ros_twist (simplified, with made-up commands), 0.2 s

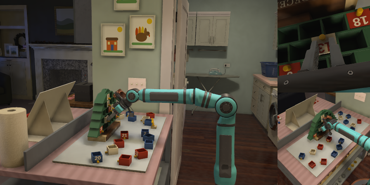R 782 52 142, 70 8 -71, -12 99 0, 21. Base. Camera 71 1576 638, 31 -93 -19, -95 -32 2

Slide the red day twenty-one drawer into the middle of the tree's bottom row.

twist: {linear: {x: 0.031, y: 0.004, z: 0.001}, angular: {x: 0.00, y: 0.00, z: 0.00}}
gripper: {position: 0.021}
cmd_vel: {linear: {x: 0.000, y: 0.000}, angular: {z: 0.00}}
